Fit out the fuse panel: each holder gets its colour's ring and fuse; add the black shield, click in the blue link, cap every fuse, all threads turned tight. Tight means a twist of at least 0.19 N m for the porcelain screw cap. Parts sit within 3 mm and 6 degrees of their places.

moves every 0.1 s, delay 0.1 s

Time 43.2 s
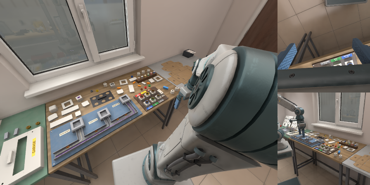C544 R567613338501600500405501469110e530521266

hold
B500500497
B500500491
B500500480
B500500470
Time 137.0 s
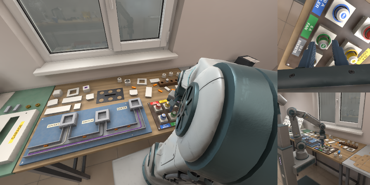C544 R553621333501600500424500565031e525521261

R504494545
R505498552
R505500554
R504500554500499500500
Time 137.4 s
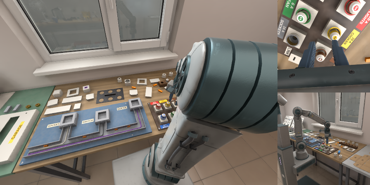C544 R555618351501600500424501565031e528521277

R504500555
R505500555
R505500554
R505500554
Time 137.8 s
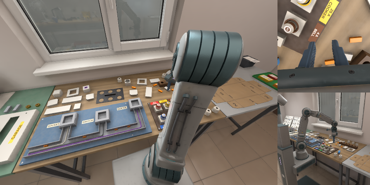C544 R557618375500600499424501565031e532524298

R505501554
R505501553e511521542
R504501550
R504502541
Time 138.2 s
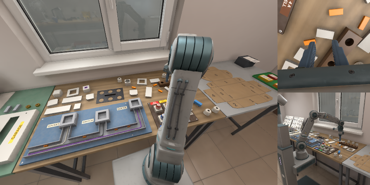C544 R559618398501600499424501565031e536533318

R502505529
R501505516
R501502506
hold
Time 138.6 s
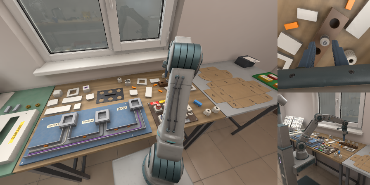C544 R560619412500600499424501565031e538540329

R500500500
hold
R500505500
R500513500
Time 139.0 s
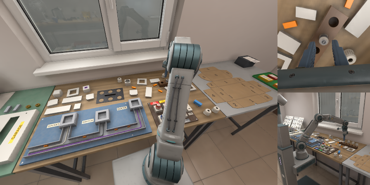C544 R560620412501600500424501565031e538540330

R500518500
R500516500
R500509500
R500504500
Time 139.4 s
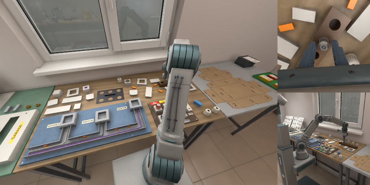C544 R560626412501600500424501565031e538541331

R500501500
hold
R500500500500500500469
R500500500
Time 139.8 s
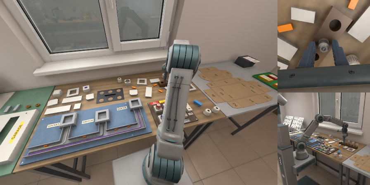C544 R560627412501600500424500565031e539542331

hold
hold
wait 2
R500490500
R500479499
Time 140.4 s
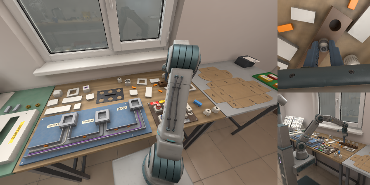C544 R560627412501600500424500565019e539542331

R500470495
R501466489
R503470475
R505478462
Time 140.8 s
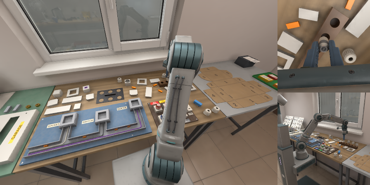C544 R560615410501600500424500565019e538538327

R506488453
R506495450
R505498449
R506499449
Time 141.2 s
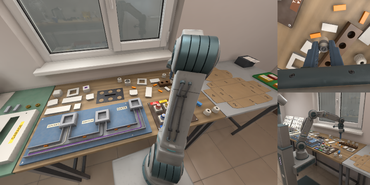C544 R563609391501600500424500565019e536529310

R506500449
R506500449
R506499449
R506499449
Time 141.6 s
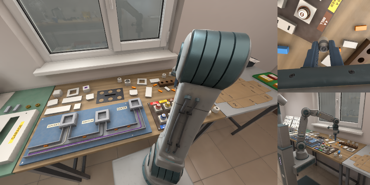C544 R565609369501600500424500565019e533523292

R505501450
R505503451
R505507456
R504511464
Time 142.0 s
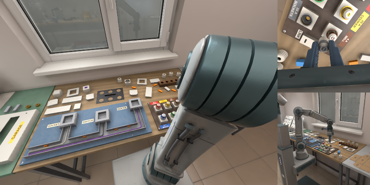C544 R567610347501600500424500565019e528521274

R503515478
R502515490
R500509497
hold
